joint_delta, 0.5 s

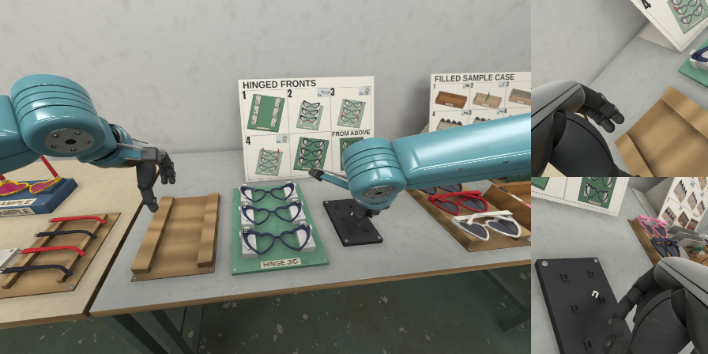R joints 134 50 -119 128 73 -100 136, 489 -291 37, 0 0 -100, 47 -88 0, 0, tips 18 38 106, 19 53 108, 6 44 67. L joints 116 39 -85 107 69 -79 60, 593 129 113, -1 0 -100, -99 17 1, 71, tips 15 -4 124, 21 -90 126, 4 -90 126. Torso joints 148. Base. Camera 228 -18 393, 79 -16 -60, -20 -98 0

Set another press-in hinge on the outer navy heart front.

R534532500508439601277500t501506497i501495497m500501497 L502500501500501499500501t500500500i500500500m500500500 T499 B500500500
